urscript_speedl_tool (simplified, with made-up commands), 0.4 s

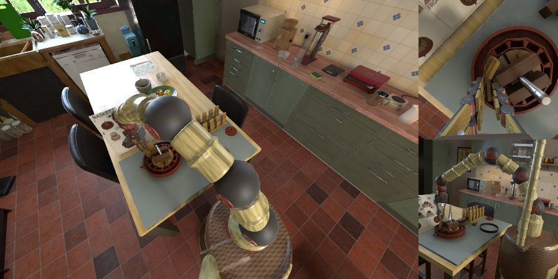R -381 748 452, 0 100 0, 99 0 -11, 15. Base. Camera 911, 0 82 57, 100 -1 0

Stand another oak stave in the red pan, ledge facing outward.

speedl(in_tool([0.000, -0.001, -0.019, 0.00, 0.00, 0.00]), a=5)
rq_move(219)
set_base([0.000, 0.000, 0.000])
